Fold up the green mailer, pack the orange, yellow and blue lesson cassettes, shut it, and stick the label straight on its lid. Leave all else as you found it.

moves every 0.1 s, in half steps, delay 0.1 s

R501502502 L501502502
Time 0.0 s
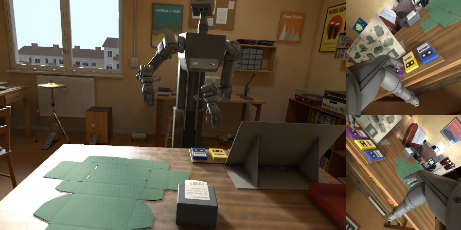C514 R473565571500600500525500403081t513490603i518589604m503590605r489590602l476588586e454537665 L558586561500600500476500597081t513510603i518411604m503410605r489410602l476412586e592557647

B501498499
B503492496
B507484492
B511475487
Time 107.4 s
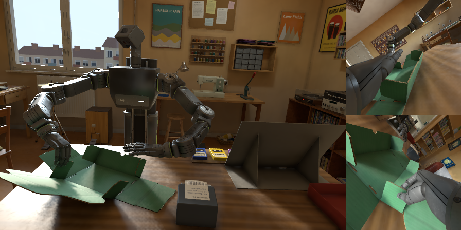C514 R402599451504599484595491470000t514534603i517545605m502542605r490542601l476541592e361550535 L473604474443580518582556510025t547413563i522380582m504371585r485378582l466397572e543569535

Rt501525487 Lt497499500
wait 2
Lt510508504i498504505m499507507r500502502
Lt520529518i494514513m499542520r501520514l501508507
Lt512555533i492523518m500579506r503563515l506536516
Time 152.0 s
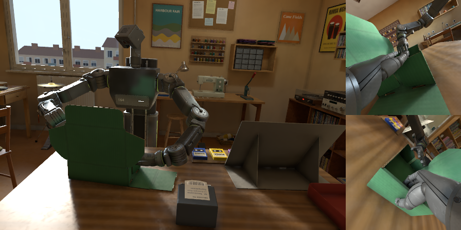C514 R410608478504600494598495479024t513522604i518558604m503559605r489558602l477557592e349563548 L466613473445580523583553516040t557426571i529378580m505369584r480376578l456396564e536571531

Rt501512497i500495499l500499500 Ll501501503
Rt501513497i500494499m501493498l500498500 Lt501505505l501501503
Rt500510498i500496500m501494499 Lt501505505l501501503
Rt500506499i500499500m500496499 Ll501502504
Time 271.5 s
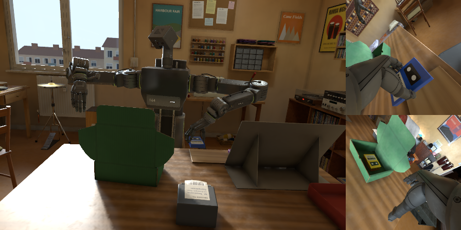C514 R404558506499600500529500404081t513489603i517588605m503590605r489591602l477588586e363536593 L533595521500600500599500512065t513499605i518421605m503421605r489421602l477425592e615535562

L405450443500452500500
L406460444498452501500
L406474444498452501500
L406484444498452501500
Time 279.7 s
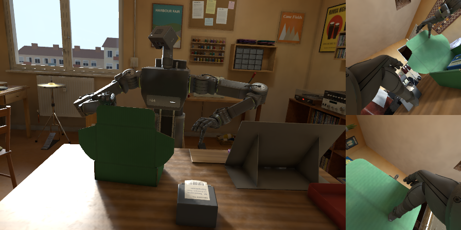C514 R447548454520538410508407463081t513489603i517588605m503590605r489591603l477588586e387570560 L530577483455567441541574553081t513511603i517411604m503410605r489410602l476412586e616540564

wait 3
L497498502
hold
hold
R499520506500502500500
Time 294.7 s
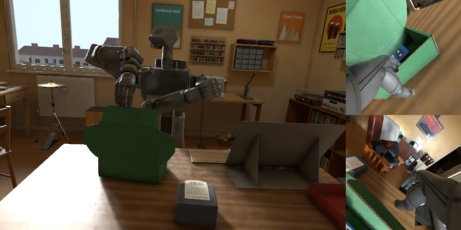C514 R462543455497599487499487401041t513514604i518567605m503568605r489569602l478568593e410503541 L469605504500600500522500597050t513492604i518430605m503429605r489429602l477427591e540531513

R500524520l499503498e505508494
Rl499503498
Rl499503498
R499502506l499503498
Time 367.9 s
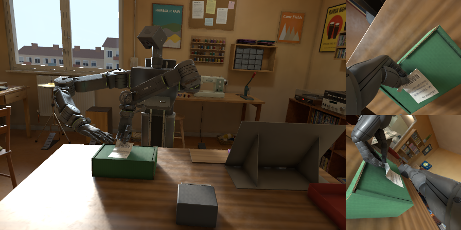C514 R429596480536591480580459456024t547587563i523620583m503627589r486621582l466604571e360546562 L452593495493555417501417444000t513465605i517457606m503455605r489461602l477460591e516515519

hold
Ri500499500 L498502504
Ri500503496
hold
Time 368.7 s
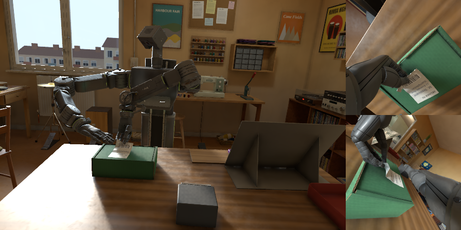C514 R429596480536591480580459456023t547587563i522618584m503627588r486621582l466604571e360546562 L452593495494555417501417444000t513465605i517457606m503455605r489461602l477460591e516515519

L490502503500488500500
Ri500503497 L490502503500488500500
L490502503500490500500
L492500503500492500500
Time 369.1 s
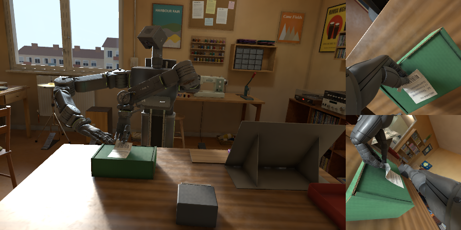C514 R429596480535591480580459456023t547587563i522618585m503627588r486621582l466604571e360546562 L451593495499556417505417444000t513465604i517457606m503455605r489461602l477460591e514515519

Ri500500499
Ri500500499
hold
Ri500499500
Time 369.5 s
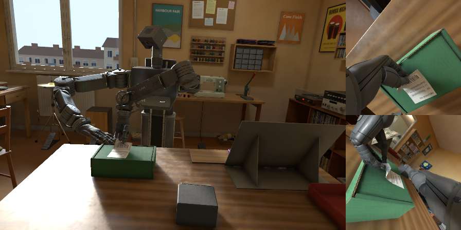C514 R429596480535591480580459456023t547587563i522618585m503627588r486621582l466604571e360546562 L450593495502556417507417445000t513465604i517457606m503455605r489461602l477460591e513515519

Ri501503496 Lt501490496
R490510507
R473524514500498500500
R456536521
R447542526500496500500
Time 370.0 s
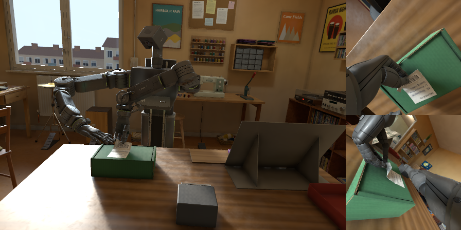C514 R427598481536591480580459456023t547587563i522618584m503627588r486621582l466604571e359548564 L450593495501556417507417445000t513465604i517457606m503455605r489461602l477460591e513515519

R451542525i500499500
R461540521
R473538514i500503497
R484534509
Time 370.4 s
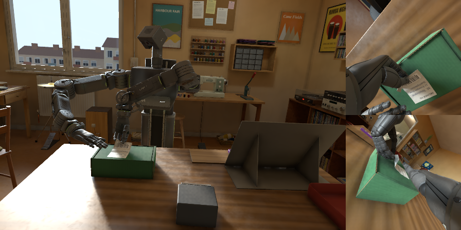C514 R419604485536591481581459458022t547587563i522616587m503627588r486621582l466604571e358552568 L450593495501556417507417445000t513465604i517457606m503455605r489461602l477460591e513515519

R493530505e511526492
R498526504i500500499e513528491
R500524503i500500499
R500520503
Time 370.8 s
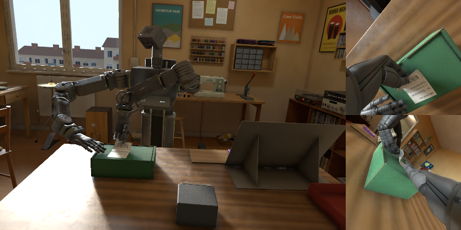C514 R418609485536591481581460458024t547587563i522619584m503627588r486621582l466604571e358556569 L450593495501556417507417444000t513465604i517457606m503455605r489461602l477460591e513515519

R500514503i500499500
Ri500502497m500501498
Ri501502497 L499496498502500499500
R498506501i501502496m501501498 L497486492504500499500
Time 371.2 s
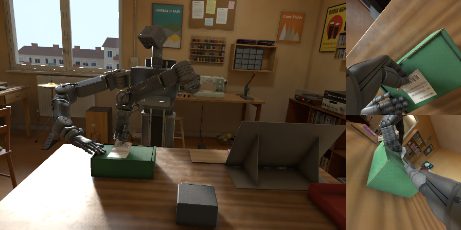C514 R418611486536591481581459458024t547587563i522619584m503628587r485621582l466604571e359557569 L450593495501556417507417445000t513465604i517457606m503455605r489461602l477460591e513515519

Rm501501498 L498476484510500500500
Ri501502497 L500470476514500502500
Ri500501497m500500498 L500466468517500503500
Ri500501496m500500498 L499468464517500503500
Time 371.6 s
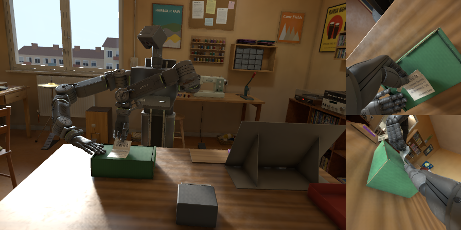C514 R418611485536591480581459458025t547587563i522620582m504629586r486621582l466604571e359557569 L450590493501560420507420441000t513465604i517457606m503455605r489461602l477460591e514515519

Rm500500497 L499468464516500501500
Ri500501497 L498472470514500502500
R497502502500500500500i500500501m500499499 L498474477511500502500
Rt499501500i500501501m500499501r499499501 L497478482508500501500
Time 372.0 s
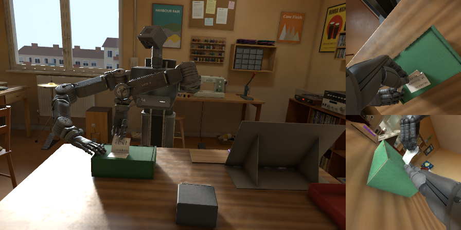C514 R418611485536591481581459458026t547587563i523621579m504629583r486622581l466604571e359557569 L450584486500568427508427432000t512465604i517457606m503455605r489461602l477460591e517516518

Ri500499502m500499502 L497480482507500500500
Rt500501500m500500502r499499502 L497482482
Ri500499501m500501501 L498486487504500499500
Rt501500500m500500502 L498492494
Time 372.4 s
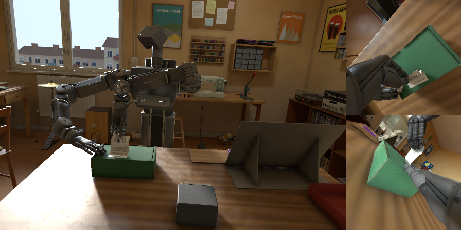C514 R418611485536591481581459458025t547587563i522621581m504629584r485622581l466604571e359557569 L450581483500571429508430429000t512465604i517457606m503455605r489461602l477460591e517517518

R500502503r499498502
Rt499500500r500497504
Rt501500500m500500499r500497503
Rt499500500m500500499r500498501
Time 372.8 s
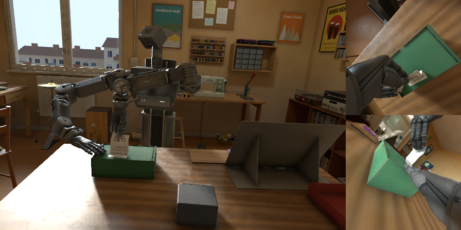C514 R418611485536591480581459458025t547587562i522621581m504629585r485622582l466604571e359557569 L450580482500572430508431429000t512465604i517457606m503455605r489461602l477460591e516517518

Rr500498502 L500500503
Rm500499501r500499500 L499494498501498502500e501494502
L500486493503498500500e498490504
Rt501500500r500499501 L499482488506500501500e496488505
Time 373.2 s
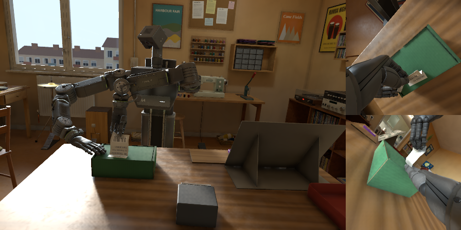C514 R418611485536591481581459458025t546587562i522621581m504630584r485622582l466604571e359557569 L450580482500572430508431429000t512465604i517457606m503455605r489461602l477460591e516516518

Rr500500501 L499482488506500501500e495492503
Rm500499502r500500501 L499482491
Rr500499502 L497486492
Lt503491497i500505498
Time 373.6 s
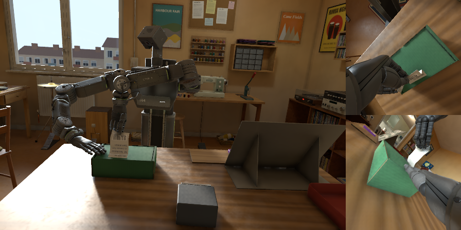C514 R418611485536591481581459458025t547587562i523621581m504630585r485622581l466604571e359557569 L450576480500574433509433426000t512465604i517457606m503454605r489461602l477460591e515513519

L497496500
Rm499500500r500497503
Rr500496504
Rr500497503
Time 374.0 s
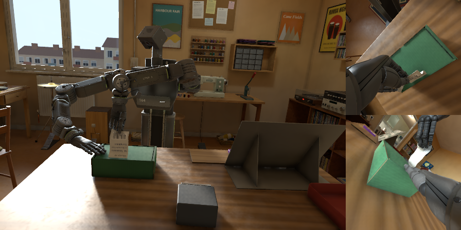C514 R418611485536591480581459458025t547587562i523621581m504629585r485622582l466604571e359557569 L450575479500574433509433426000t513466604i518458605m503455605r489461602l477460591e515513519

Rm500499501r500499500
L500498500
L499490496
Rm501500500 L499484491
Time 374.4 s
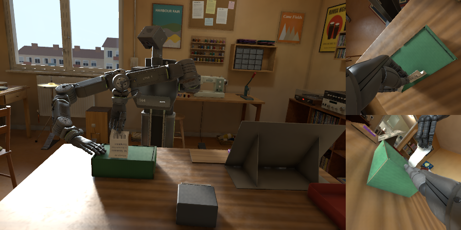C514 R418611485536591481581459458025t547587562i523621581m503629585r485621581l466604571e359557569 L450575479500574433509433426000t513466604i518458605m503455605r489461602l477460591e515513520

Rr500500501 L497482490e495494503
Rm500499501r500501500 L497480492e493490505
Rm500499501r500499501 L498480494e495486506
L499480498e496488505
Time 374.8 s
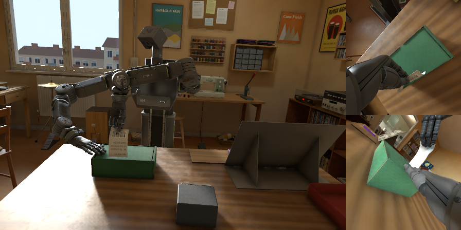C514 R418611485536591481581459458025t547587562i523621581m504630585r485623581l466604571e359557569 L450572477500574433509433426000t513466604i518458605m503455605r489461602l477460591e514511521

Rr500499500 L500482503
Rm500498502r500499501 L501488512
Rr500499502 L501494519
L501502522
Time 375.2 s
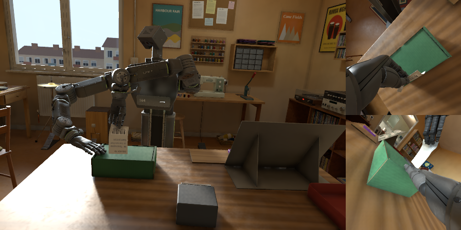C514 R418611485536591481581459458025t547587562i523621581m504629585r485622581l466604571e359557569 L450569477500574433509433426000t513466604i518458605m503455605r489461602l477460591e514509521

L500508517
L499510513
Rr500499501
L499506506
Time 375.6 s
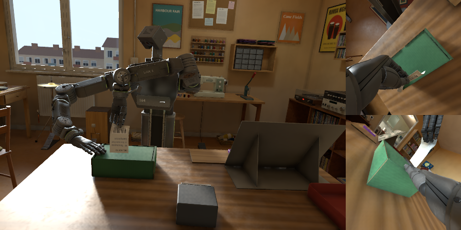C514 R418611485536591481581459458025t547587562i523621581m504629585r485622582l466604571e359557569 L450570480500574432509433427000t513466604i518458605m503455605r489461602l477460591e515508521

hold
hold
Rm500498502
hold
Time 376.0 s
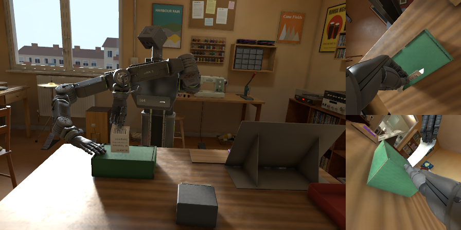C514 R418611485536591481581459458025t547587562i523621581m504629585r485622582l466604571e359557569 L450570480500574433509433426000t513466604i518458605m503455605r489461602l477460591e515508521

hold
Rm500498503
hold
hold
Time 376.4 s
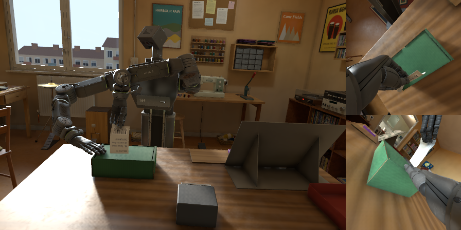C514 R418611485536591481581459458025t547587562i523621581m504629585r485622582l466604571e359557569 L450570480500574433509433426000t513466604i518458605m503455605r489461602l477460591e515508521

hold
Rm500499502
hold
Rm500499501
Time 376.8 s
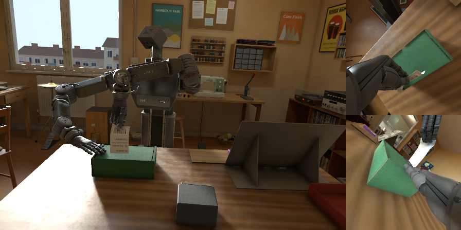C514 R418611485536591481581459458025t547587562i523621581m504629585r485622582l466604571e359557569 L450570480500574433509433426000t513466604i518458605m503455605r489461602l477460591e515508521

Rm500498502
Rm500499501r501499501
L497502500500498500500
L496502498500496500500
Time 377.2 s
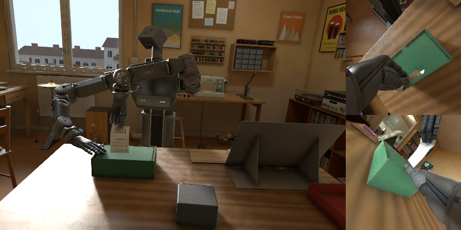C514 R418611485537591480581459458025t547587562i523621581m504628587r485621582l466604571e359557569 L450570480500574433509433426000t513466604i518458605m503455605r489461602l477460591e515508521

L493504497500494500500
Rm500499500 L494506499500492500500
Rm500499500r499500500 L496508498
Rm500499499 L496510498499494498500
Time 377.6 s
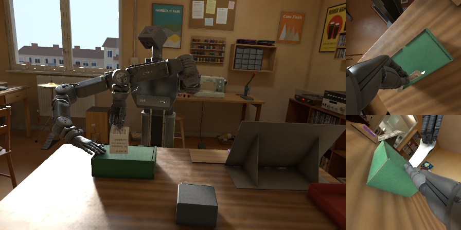C514 R418611485537591480581458458025t547587562i523621581m504628587r486621582l466604571e359557569 L450571479502574433511433427000t513466604i518458605m503455605r489461602l477460591e514509521

Rm500499499 L497510500
Rm500499499 L498512501
Rm500500498 L500512503
Rm500501497 L498514504
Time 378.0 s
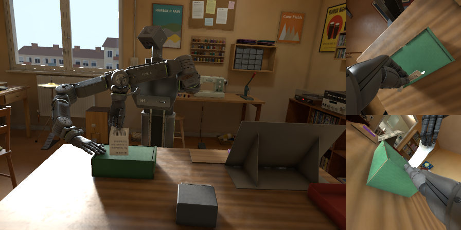C514 R418611485537591480581458458025t547587562i523621581m504628587r485622582l466604571e359557569 L450572479504574433513433427000t513466604i518458605m503455605r489461602l477460591e513510521

Rm500502496 L498514504t503490496
Rm500502495 L496516505
Rm500503494 L497516507
Rm500503494 L499516508
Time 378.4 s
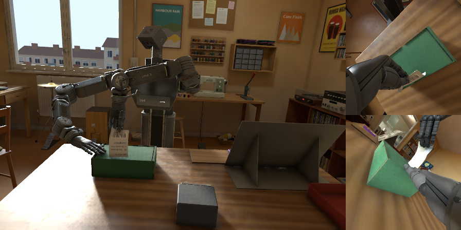C514 R418611485536591480581459458026t547587562i523621581m504630585r485622582l466604571e359557569 L450574479504574433513433427000t513466604i518458605m503455605r489461602l477460591e513511521

Rm500499501r500500501 L499510508
Rm500498504
Rm500497505
Rr501500500 L500502503
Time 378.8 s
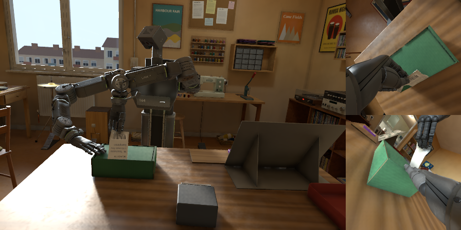C514 R418611485536591481581459458026t547587562i523621581m504630583r485623581l466604571e359557569 L450576480504574433513433427000t513466604i518458605m503455605r489461602l477460591e513511521

Rr501499501
Rm500499501
Rr500500499 L499502508
Rm500499502r500499500 L499500516
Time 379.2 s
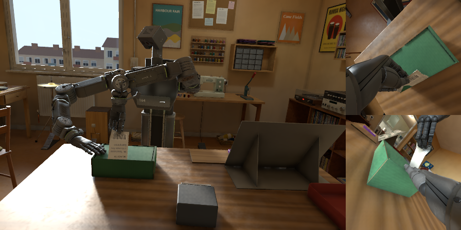C514 R418611485536591481581459458025t547587562i523621581m504629585r485622581l466604571e359557569 L450576480504574433513433427000t513466604i518458605m503455605r489461602l477460591e513511520

Rm500499502r500499501 L499500526498502501500e507492500
L499502530497502500500
Rm500500499r500500501 L499508533497502500500
Rm500499500r500499501 L499514533494500499500
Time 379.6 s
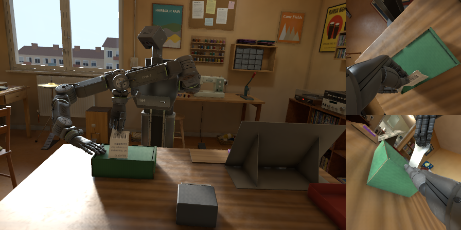C514 R418611485536591481581459458025t547587562i523621581m504629585r485622581l466604571e359557569 L450576483503573432512432428000t513466604i518458605m503455605r489461602l477460591e514510521

L498520531494500499500
Rm500498502r499500500 L498526531492502499500
Rr500499501 L499530530490502497500
Rm500498503r500499501 L499534530489502498500
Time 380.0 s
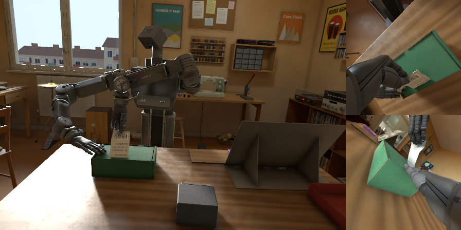C514 R418611485536591481581459458025t547587562i523621581m504629585r485622581l466604571e359557569 L450579487503571429511430430000t513466604i518458605m503455605r489461602l477460591e514508521

Rr500499501 L500530524492500499500
L499520516494500499500
L499508508
hold
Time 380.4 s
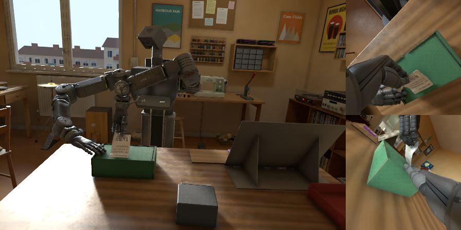C514 R418611485536591481581459458025t547587562i523621581m504629585r485622581l466604571e359557569 L450583491503567426510426434000t513466604i518458605m503455605r489461602l477460591e513508522

hold
hold
hold
Rr500499501 L499514508494500499500
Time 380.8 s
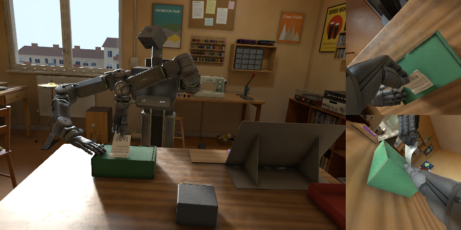C514 R418611485536591481581459458025t547587562i523621581m504629585r485622581l466604571e359557569 L450583491504567425510426434000t513466604i518458605m503455605r489461602l477460591e513508522

L498524514489500498500
L498534518486500498500e495514496
L497534520486500498500e495518493
L498534518486502498500e499524491
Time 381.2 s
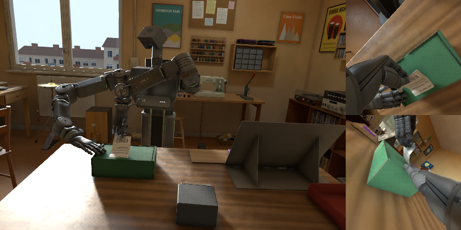C514 R418611485536591481581459458025t547587562i523621581m504629585r485622582l466604571e359557569 L450586492504563422510422438000t513466604i518458605m503455605r489461602l477460591e512508522

L499532516489502498500e499524491
L499530513490502500500e500528490
Rr500499502 L497526510492500499500e503526490
L497518507e504522492
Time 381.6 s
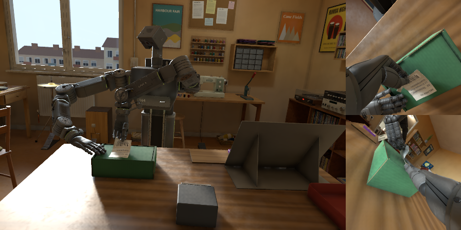C514 R418611485536591481581459458025t547587562i523621581m504629585r485622582l466604571e359557569 L450591495504557418508418443000t513466604i518458605m503455605r489461602l477460591e510511521

hold
Rr500499501
hold
hold
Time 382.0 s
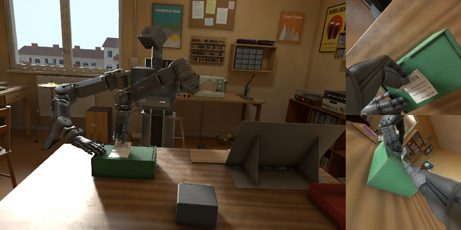C514 R418611485536591480581459458025t547587562i523621581m504629586r485622582l466604571e359557569 L450593495504555417508417445000t513466604i518458605m503455605r489461602l477460591e510513521

R503486498r500500499
R510470493
R535460487r500499500
R563462485m500501499r500500501e520480456
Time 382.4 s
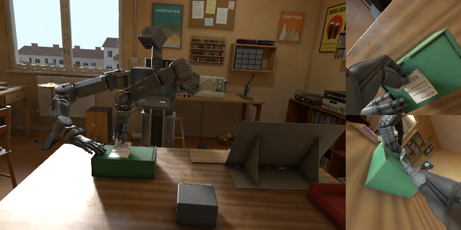C514 R419608485536591481581459458024t547587562i523621581m504627587r485622582l466604571e359556568 L450593495504555417508417445000t513466604i518458605m503455605r489461602l477460591e510513521

R586472483r500500501e531484444
R594486484e537490439
R583502490m500501499r500501499e536498447
R564514496r500501498
